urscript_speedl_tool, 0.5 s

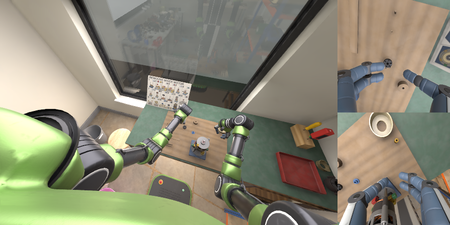R 380 774 341, 7 99 -8, 67 -11 -73, 22, tips 0 -20 146, 12 19 147, -12 19 146. L 121 838 505, 0 100 -3, 17 3 98, 35, tips 0 27 130, 12 -26 131, -12 -26 131. Base. Camera 947, 0 82 57, 100 0 0

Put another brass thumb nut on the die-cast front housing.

speedl(in_tool([0.145, 0.037, 0.151, 0.00, 0.06, -0.37]), a=5) # right
rq_move(209) # right
set_thumb([0.000, 0.000, 0.000]) # right
set_index([0.000, 0.000, 0.000]) # right
set_middle([0.000, 0.000, 0.000]) # right
speedl(in_tool([-0.001, 0.000, 0.000, 0.00, 0.00, 0.00]), a=5) # left
rq_move(184) # left
set_thumb([0.000, 0.000, 0.000]) # left
set_index([0.000, 0.000, 0.000]) # left
set_middle([0.000, 0.000, 0.000]) # left
set_base([0.000, 0.000, 0.000])
